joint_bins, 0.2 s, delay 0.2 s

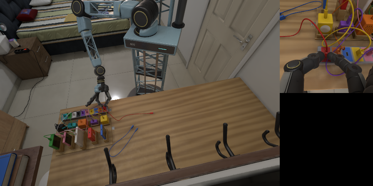R joints 98 90 34 122 -50 -13 20, 465 -249 69, 70 29 -66, 42 -91 4, 5, tips 0 -17 175, 30 126 156, 0 12 178, -30 125 157. Torso joints 727. Camera 904 252 1016, -54 -21 -81, -31 95 -4

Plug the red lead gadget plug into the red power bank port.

132 119 131 136 130 130 129 12 128 128 129 128 128 128 128 131 129 128 128 128 128
